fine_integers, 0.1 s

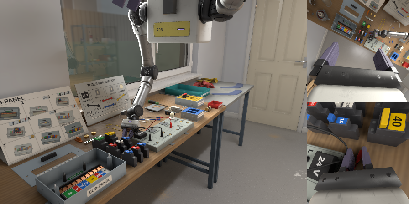R 298 -140 822, 78 27 -57, 32 -95 0, 22. L 468 40 1446, 12 -43 -89, -96 -27 0, 94. Base. Camera 1057 553 1336, -79 -54 -29, -56 83 0
29780,-13985,82247,-26156,-4305,-13752,2248,46753,3957,144641,22341,-17013,5274,9400,0,0,0

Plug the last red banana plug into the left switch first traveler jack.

29729,-13909,82048,-26127,-4246,-13674,42,46756,3974,144657,22344,-17006,5270,9400,-14,2,0
